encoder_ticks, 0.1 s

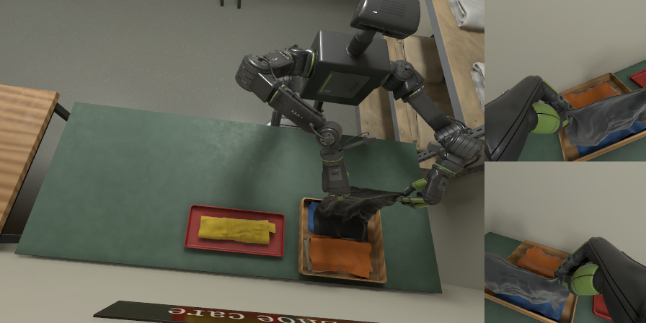R joints 127 35 -112 99 86 -42 82, 563 -37 279, 12 50 -86, 99 -1 13, 0, tips 13 43 124, 24 48 125, 7 50 127, -10 43 56, -22 42 51. L joints 82 43 -47 100 66 -84 53, 561 164 279, 14 -35 -93, -99 1 -15, 0, tips 15 -45 124, 25 -49 125, 6 -49 126, -10 -43 56, -22 -42 51. Torso joints 380. Base. Camera 762 -414 1005, -34 4 -94, -10 99 8
3491,2441,774,3170,3030,1565,2979,0,13,43,124,24,48,125,7,50,127,-10,43,56,-22,42,51,2984,2538,1515,3187,2801,1089,2649,0,15,-45,124,25,-49,125,6,-49,126,-10,-43,56,-22,-42,51,380,0,0,2048

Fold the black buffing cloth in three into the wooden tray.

3474,2447,761,3199,2978,1580,3023,0,21,82,101,17,30,115,3,28,112,-10,43,56,-21,41,51,2953,2558,1504,3218,2791,1117,2662,0,21,-82,102,17,-29,115,4,-30,112,-10,-43,56,-21,-42,51,379,0,0,2048
